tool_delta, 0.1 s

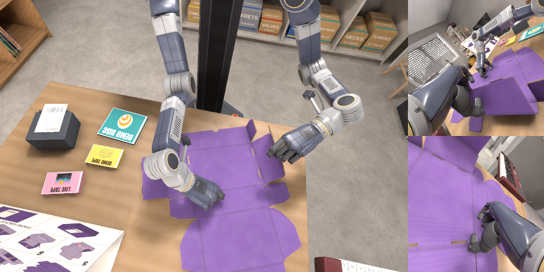R 39 717 196, 0 100 -1, 96 -1 -27, 25, tips 15 19 106, 17 74 107, 6 43 74, -10 40 66, -21 40 59. L 246 605 291, -41 89 -22, 77 46 43, 26, tips 16 -19 106, 16 -76 108, 6 -44 74, -10 -40 66, -21 -39 60. Base. Camera 1475, 5 86 50, 100 -5 0

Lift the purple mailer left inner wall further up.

R502499516501501499506t497500501i498510505m500500500r500500500l500500500 L489471516491500501499t500499500i500500500m500500500r500500500l501500500 B500500500
